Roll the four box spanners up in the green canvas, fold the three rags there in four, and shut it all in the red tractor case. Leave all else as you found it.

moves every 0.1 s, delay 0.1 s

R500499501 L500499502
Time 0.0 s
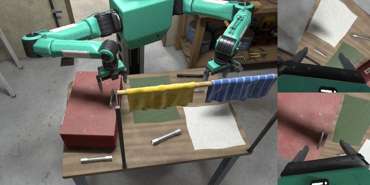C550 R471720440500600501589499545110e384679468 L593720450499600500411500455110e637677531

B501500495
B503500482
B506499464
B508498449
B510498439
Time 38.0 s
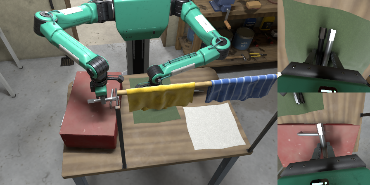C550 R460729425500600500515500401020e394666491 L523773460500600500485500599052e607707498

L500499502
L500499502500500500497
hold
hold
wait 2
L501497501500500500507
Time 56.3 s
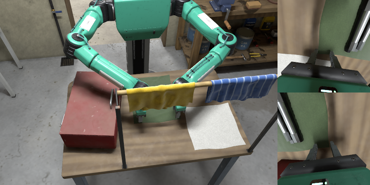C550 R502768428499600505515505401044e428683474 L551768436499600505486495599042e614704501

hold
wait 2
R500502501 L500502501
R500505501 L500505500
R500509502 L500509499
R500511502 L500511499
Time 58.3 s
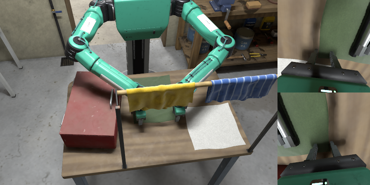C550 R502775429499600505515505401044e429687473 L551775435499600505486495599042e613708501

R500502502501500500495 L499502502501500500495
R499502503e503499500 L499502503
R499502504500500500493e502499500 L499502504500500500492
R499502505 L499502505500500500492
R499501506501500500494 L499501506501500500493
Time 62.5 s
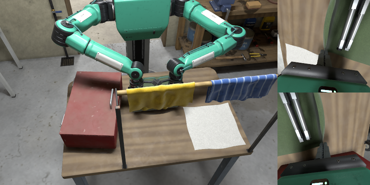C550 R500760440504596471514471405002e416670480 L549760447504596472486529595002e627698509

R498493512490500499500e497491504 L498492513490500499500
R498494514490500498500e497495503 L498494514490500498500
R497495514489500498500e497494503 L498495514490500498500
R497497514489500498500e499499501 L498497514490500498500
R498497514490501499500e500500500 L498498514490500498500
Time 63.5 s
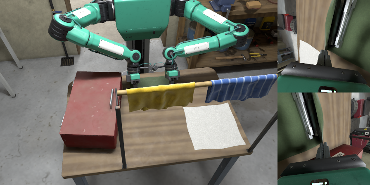C550 R498757454509578439511438422002e415665482 L547757461508579439489562578002e632699513

R498507513491500499500 L498507513492500499500
R498508511492500499500 L498508512492500499500e497509498
R499509510493500499500 L499509510493500499500e497508498
R499508509494500499500 L499509509494500499500e497508498
R498507507495500499500 L499508507495500499500
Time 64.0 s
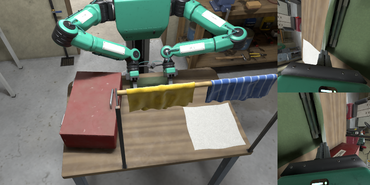C550 R498761460510568428510427432002e418671479 L546761467510569428490573568002e631703512

R498505505 L499505505496500499500
R499503504498500500500 L499502504
hold
hold
L500500501
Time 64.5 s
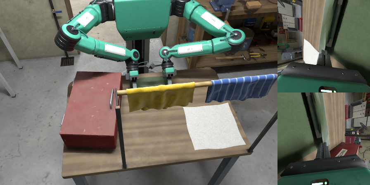C550 R497764462511564424509423437002e420675477 L546764469511564424491576564002e630706512

hold
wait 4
R499499500
hold
hold
hold
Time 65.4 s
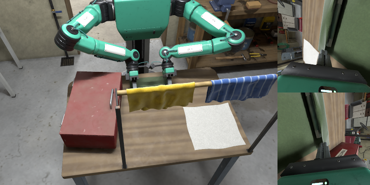C550 R497764462511564424509423436002e420675477 L546764469511565424491576564002e630706512

R500500501500500500510 L500499501499500500510
R500500501500500500505 L500499501499500500505
L500499501500500500500
R500499501500500500510 L500499501500500500508
hold
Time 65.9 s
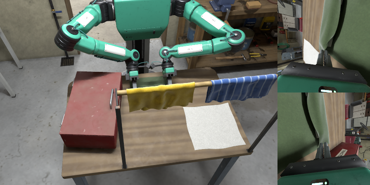C550 R497764462511564424509423436003e420675477 L546764469511564424491577564003e630706512

hold
R499498502500500500509 L499499502501500500509
R499497504501500500500 L499498504
R499496508502500500504 L498496507502500500504
R498494512503500500500 L498494511504500500500
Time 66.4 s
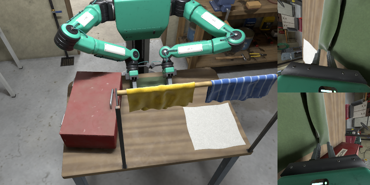C550 R497764463511565425509424435026e420674478 L546764470511565425491576564027e630706512

R497494515505500501504 L498493515505500501503
R497494516507500501500 L498494517507500501500
R498495517509500502503e496489504 L497496518510500501504
R497497519513500502500e495487506 L496497519513500502500
R497500521516500502503 L497499521516500502503
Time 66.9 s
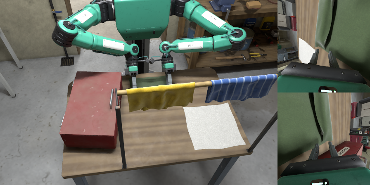C550 R496761471510574434511433426033e418670479 L545761478509575434490566574033e630704512

R496500522517500502500 L497501522517499502500
R496501523518500503503 L496501522518499503503
R496501523518500503500 L496501523518500503500e503494502
R497500522518500503503 L497500523518500503503e502494502
R497499521517500502500 L497499521517500503500e504499503
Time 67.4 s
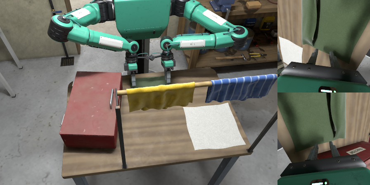C550 R494761482506592461513460409042e413666482 L543762490506592461487539591042e632702513

R498499518515500502500 L497499517514500502500
R499500513510500501500 L498499512510500501500
R499500508506500501500 L499500508506500501500
hold
L500499502500500500500
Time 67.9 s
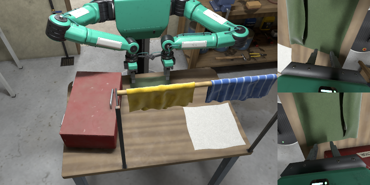C550 R493761489503598480514479403042e411665483 L542761496503598480486520597042e632701514

hold
hold
R500502504501500500500 L500502503501500500500
R500505508503500500500 L500505507503500500500
R500509514506500501500e505504498 L501510514506500501500
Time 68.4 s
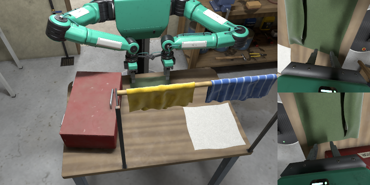C550 R493762490503598481514481403042e411666483 L542762497503598481486520597042e632702514

R501512519508500501500e507508496 L501513518508500501500
R502514521508500501500 L501515520509500501500
R501514520508500501500 L500515519508500501500
R500515515506500501500 L500515514506500501500
R500514510504500501500 L500513509
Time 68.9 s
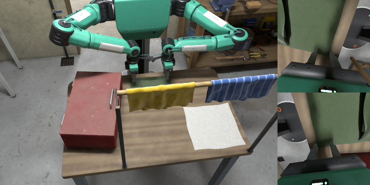C550 R494769499501600494514494401042e414670480 L542770506501600494486506599042e634707515

R500511506 L500511504501500500500
R500509503 L500509502
R499507501 L500506501
R499505500 L500504501
R500503501 L500504501
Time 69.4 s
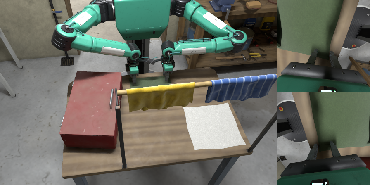C550 R494775501500600497515497401042e416675478 L542774507501600496486504599042e634711516

R500503501
hold
hold
hold
R500502499499500500495 L500503499500500500495
R500501498 L500502498
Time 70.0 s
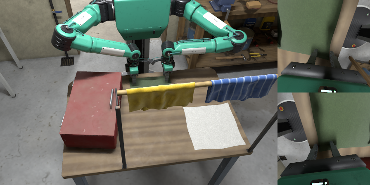C550 R494775501500600497515497401042e416676478 L542774507501600497486503599042e634711516

R501501497499500500492 L500501497499500500495
R501501496499501500492 L500501497
R501501496499501500494 L501501497499500500495
R500501496499500500492 L501501497
R500501496 L500501497499500501494
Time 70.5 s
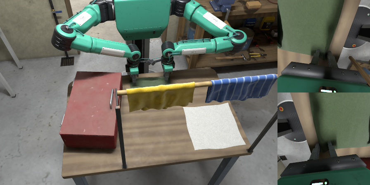C550 R494775500500600497514497401022e416676478 L543774506501600497486503599028e634711516

R500501497499500500495 L500501497
R500501496 L500501497500500500496
R500501497499500500495 L500501497500500500492
R500501497e501498500 L500501497
R500501497500500500497 L501501497499499500495
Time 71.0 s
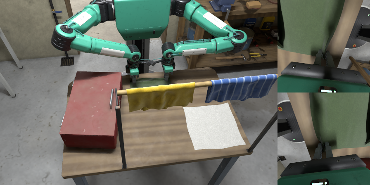C550 R494775498500600497515497401013e415676478 L543774505500600497486503599014e634711516

R501501497 L501501497
R500501497500500500497 L500501497500500500497
R500501498 L500501497e499496499
R500501498 L500501497e499497499
hold
